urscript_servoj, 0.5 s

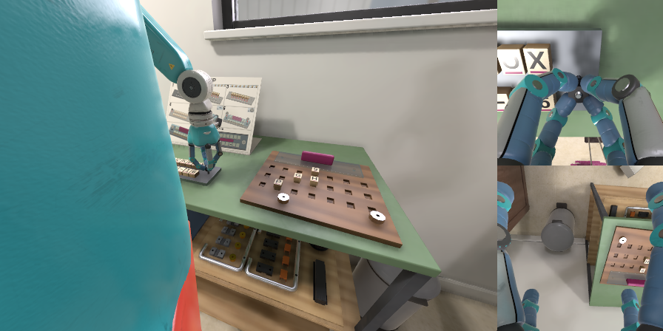R joints 99 38 -52 83 102 -115 -19, 450 -108 410, 0 0 -100, 0 100 0, 126, tips 0 -73 123, 72 0 123, 0 72 123, -72 0 123. L joints 41 109 -86 125 -101 42 28, 231 508 44, 0 0 -100, 100 -6 0, 11, tips 0 10 123, 12 0 123, 0 -14 122, -12 0 123. Torso joints 472. Base. Head 60 30. Camera 122 78 290, 43 75 -50, 87 -50 0
servoj([1.7310, 0.6661, -0.9117, 1.4505, 1.7795, -2.0095, -0.3329]) # right
rq_move(0) # right
set_thumb([0.000, -0.073, 0.123]) # right
set_index([0.072, 0.000, 0.123]) # right
set_middle([0.000, 0.072, 0.123]) # right
set_ring([-0.072, 0.000, 0.123]) # right
servoj([0.7128, 1.9003, -1.4984, 2.1871, -1.7713, 0.7388, 0.4897]) # left
rq_move(233) # left
set_thumb([0.000, 0.010, 0.123]) # left
set_index([0.012, 0.000, 0.123]) # left
set_middle([0.000, -0.014, 0.122]) # left
set_ring([-0.012, 0.000, 0.123]) # left
set_torso([0.472])
set_base([0.000, 0.000, 0.0000])
set_head([1.0457, 0.5237])

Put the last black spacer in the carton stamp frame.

servoj([0.6961, 1.8703, -1.5061, 2.1674, -1.8048, 0.7218, 0.5129]) # left
rq_move(255) # left
set_thumb([0.000, -0.006, 0.113]) # left
set_index([-0.011, 0.000, 0.108]) # left
set_middle([0.000, 0.008, 0.109]) # left
set_ring([0.010, 0.000, 0.108]) # left
set_base([0.000, 0.000, -0.0001])
